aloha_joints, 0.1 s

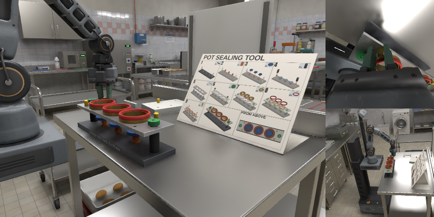R joints -6 2 133 0 46 -44, 368 34 118, -1 0 -100, 77 -64 -1, 21. Torso joints 519. Base. Camera 24 -754 273, 60 76 -24, 78 -62 -1
[-0.109, 0.028, 2.316, 0.001, 0.804, -0.772, 0.22, 0.519, 0.000, 0.000, 0.000]

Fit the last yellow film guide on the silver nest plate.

[-0.111, 0.011, 2.271, 0.000, 0.866, -0.770, 0.34, 0.519, 0.000, 0.000, 0.000]
